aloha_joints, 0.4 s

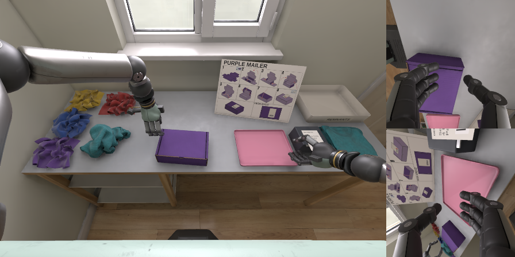R joints 89 99 -125 116 -8 -3 -99, 485 -432 890, 69 29 -66, -66 -12 -74, 35, tips 0 -27 145, 23 26 147, 0 25 147, -23 25 147. L joints 101 25 -124 83 -57 16 -32, 595 158 889, 0 -10 -99, 100 -4 0, 48, tips 0 35 145, 23 -31 147, 0 -31 147, -23 -31 146. Torso joints 760. Base. Head 0 52. Camera 129 -2 1480, 61 0 -79, 0 -100 0
[1.758, 0.440, -2.157, 1.456, -0.994, 0.275, -0.567, 0.38, 0.000, 0.035, 0.145, 0.023, -0.031, 0.147, 0.000, -0.031, 0.147, -0.023, -0.031, 0.146, 1.545, 1.720, -2.189, 2.019, -0.145, -0.046, -1.734, 0.27, 0.000, -0.027, 0.145, 0.023, 0.026, 0.147, 0.000, 0.025, 0.147, -0.023, 0.025, 0.147, 0.760, 0.000, 0.000, 0.000, -0.001, 0.908]

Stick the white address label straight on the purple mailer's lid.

[1.757, 0.439, -2.158, 1.453, -0.993, 0.275, -0.567, 0.36, 0.000, 0.033, 0.145, 0.023, -0.030, 0.146, 0.000, -0.030, 0.146, -0.023, -0.031, 0.147, 1.352, 1.765, -2.221, 1.755, 0.207, 0.319, -1.876, 0.27, 0.000, -0.027, 0.145, 0.023, 0.026, 0.147, 0.000, 0.026, 0.147, -0.023, 0.025, 0.147, 0.760, 0.000, 0.000, 0.000, -0.003, 0.906]
